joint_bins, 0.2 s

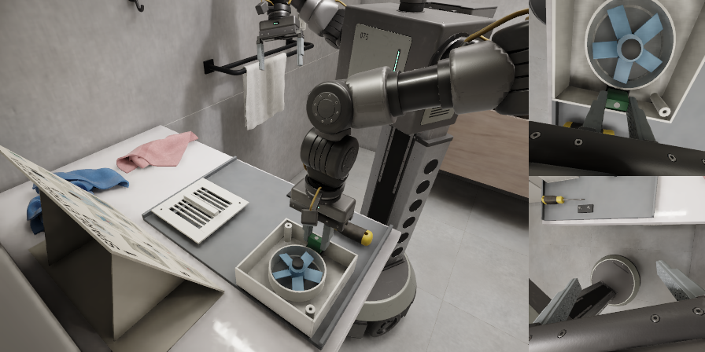R joints 130 46 -88 144 -60 25 -20, 354 -152 273, 14 41 -90, 71 -68 -20, 110. L joints 115 42 -127 110 -65 11 4, 495 330 62, 0 0 -100, 49 -87 0, 29. Torso joints 703. Base. Camera 758 675 527, -32 -74 -59, -92 39 0

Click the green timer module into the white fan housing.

128 128 128 128 128 128 128 255 126 128 128 127 129 126 127 0 128 128 128 128
